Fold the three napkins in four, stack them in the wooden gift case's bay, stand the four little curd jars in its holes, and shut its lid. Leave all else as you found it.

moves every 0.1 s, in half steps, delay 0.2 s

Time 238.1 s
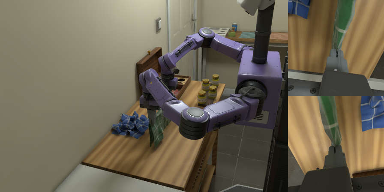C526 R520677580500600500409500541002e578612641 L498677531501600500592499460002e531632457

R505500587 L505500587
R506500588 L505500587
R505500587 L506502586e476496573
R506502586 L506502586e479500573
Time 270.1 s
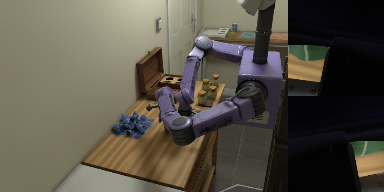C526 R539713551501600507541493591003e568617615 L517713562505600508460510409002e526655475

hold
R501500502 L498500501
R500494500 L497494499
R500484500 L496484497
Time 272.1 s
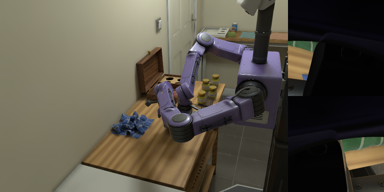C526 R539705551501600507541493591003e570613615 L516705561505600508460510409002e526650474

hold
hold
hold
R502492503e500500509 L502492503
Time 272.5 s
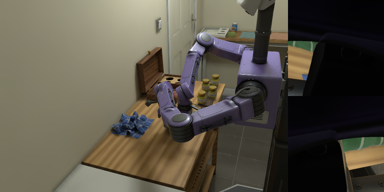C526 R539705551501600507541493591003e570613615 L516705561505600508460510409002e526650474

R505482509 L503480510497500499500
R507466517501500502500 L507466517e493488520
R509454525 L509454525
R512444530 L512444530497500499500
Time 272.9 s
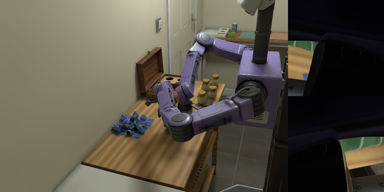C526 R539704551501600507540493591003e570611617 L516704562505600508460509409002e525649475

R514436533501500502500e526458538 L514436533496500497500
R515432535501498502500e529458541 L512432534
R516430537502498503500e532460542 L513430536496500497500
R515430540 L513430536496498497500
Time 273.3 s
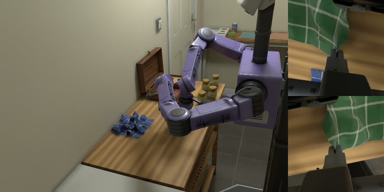C526 R540697555500600507541493591003e573607620 L518697566506600507460508409002e524646479

R515430540501496502500 L513430536497496499500
R513432541501494502500 L512430534497494499500
R515432540501492502500e537468541 L512430534499494498500e498458538
R513432541503492501500e537472541 L510432535499492498500
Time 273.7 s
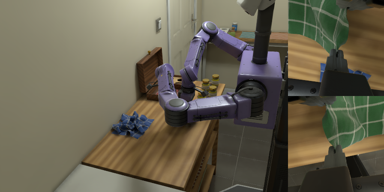C526 R543684562498600508539494592003e580599629 L520684572507600505461507408002e522637487

R514432542503492501500e538474543 L510432535499492498500
R513432543502490499500e539476542 L510432535499490498500
R513432543500488500500e541478541 L509432534500490500500
R514434545500486500500e544482542 L509434534500488500500
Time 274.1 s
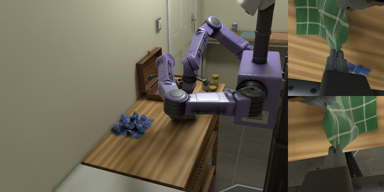C526 R545675568497600508536493593003e584595634 L522675577508600504464507407002e522632491

R512434546501484502500e544486542 L509436534502484499500
R510438551503482501500e542490543 L509438534502480499500
R509440554503480501500e542492543 L509440536502478499500
R509444557504476500500e540496544 L509442536502476499500
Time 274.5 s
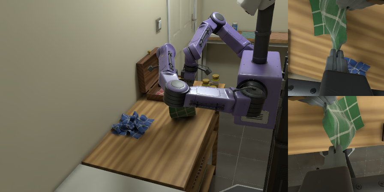C526 R547663576496600508528494596003e593592643 L523663583508600505472507404002e523623498

R508446560505472502500e540502544 L509446536503472501500
R506450561505468502500 L510450535504468500500
R504452562505466502500 L509452534504466500500
R504456562505464502500 L509456532506466499500
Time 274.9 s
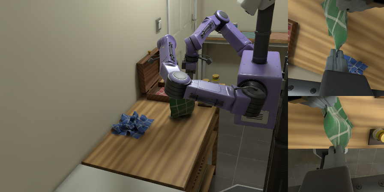C526 R548655583494599509517492598003e598591648 L525655588508599507483508402002e525618502

R504462562505464502500 L506460531504466500500
R503466560505464502500 L506466531504464500500
R501468559505466502500 L507468528504464500500
R500470557505466502500e528524537 L507472528506464499500
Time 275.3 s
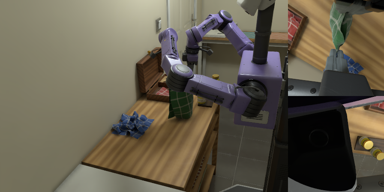C526 R549647594491599510496490599003e606594656 L526647593506599511504511401002e528611506

R500474557505466502500 L506474527507464501500
R499476556504464500500 L507476528507464501500
R499478556505464502500 L507476528504466500500e512482518
R499480556505464502500 L508478527504466500500
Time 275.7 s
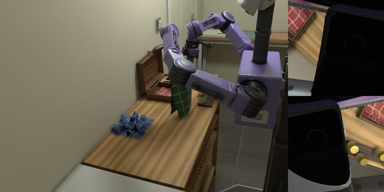C526 R549643602488599510479487597003e609596661 L527643597504599514521513403002e530608508

R498480554505466502500 L508480527504466500500
R495484553505466502500 L509482529505464502500
R495484553505466502500 L507484528505464502500
R495486553504464503500e521534525 L509486529505464502500
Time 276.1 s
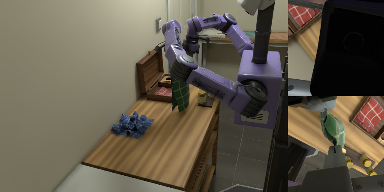C526 R549639612485598510459485590003e614601667 L528639602501598518541516410002e533604511

R493488554504464503500e519536526 L509488529505464502500
R492490552504464503500 L510490531507466501500
R492490552504464503500 L510490531507466501500
R491492550505464502500 L510492531507466501500
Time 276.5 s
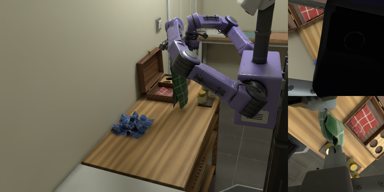C526 R548637620482598509442482580003e618606671 L530637607496598520557519420002e536600514

R490494551505466502500 L510494531504464500500e521488525
R489496550504466503500 L510494531504464500500
R489498550504466503500 L511496533505464502500
R489498550504464503500 L511498533505466502500
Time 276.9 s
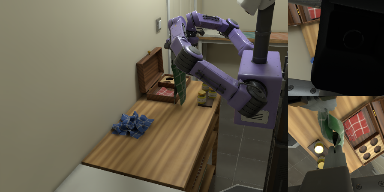C526 R547636628480598508428480567003e621611673 L531636612492597522571521433002e539598518

R489498550504464503500 L513500532505466502500
R489500550504464503500 L512500530505466502500
R488500548504464503500 L512500530505464502500
R487500551504466503500 L513500532505464502500
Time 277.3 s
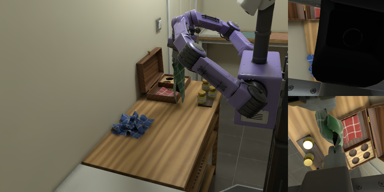C526 R545636636477597505417478551003e623615675 L533636617487597523583523448002e543595522

R488500548505466504500e508528510 L513498532507464501500
R489500547505468504500 L512498530507468501500
R489500543504470503500 L510498526505470502500e522498527
R492500534504474503500 L509500520505476502500
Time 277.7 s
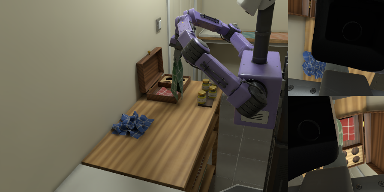C526 R543636644475597502409476534003e625619677 L535636622482596523591525466002e548593527

R492500527503480501500 L507500517503480501500
hold
hold
hold
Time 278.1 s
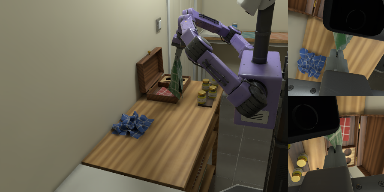C526 R542636650474597500406474521003e625621678 L536636625479595522594526479002e550593530

hold
hold
hold
B500500495
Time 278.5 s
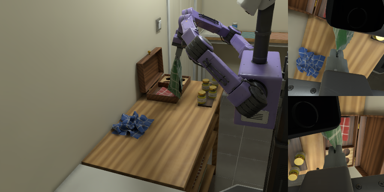C526 R541636650474597500405474520003e625621678 L537636626478595522595526481002e551593530

B500500481
L503500501 B500500462
R505500504 B500500448
B500500445
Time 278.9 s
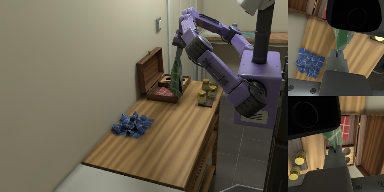C526 R545636653474597501406475523003e632621678 L539636629479595523594526477002e550593535

B500500452
B500500469
hold
R493498495 L493500495
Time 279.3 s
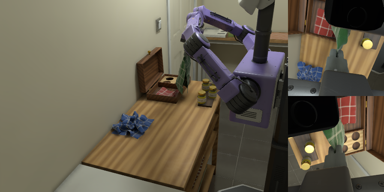C526 R561636665474597504410474535003e648621677 L553636641482595525590526465002e550593545

hold
hold
hold
hold
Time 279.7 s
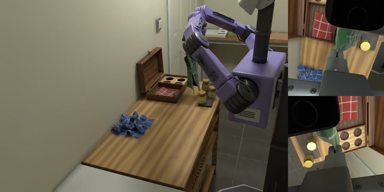C526 R563636665475597505411475537003e651621677 L554636642483595526589526463002e549593546

hold
R499500498
hold
hold
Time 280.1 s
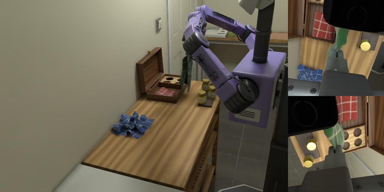C526 R563636666474597505411474537003e650621677 L554636642483595526589526463002e549593546

hold
hold
hold
hold
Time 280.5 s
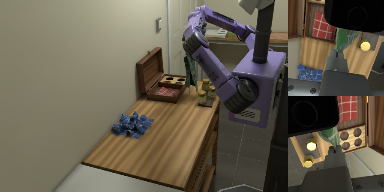C526 R563636666474597505411474537003e650621677 L554636642483595526589526463002e549593546

hold
hold
hold
hold
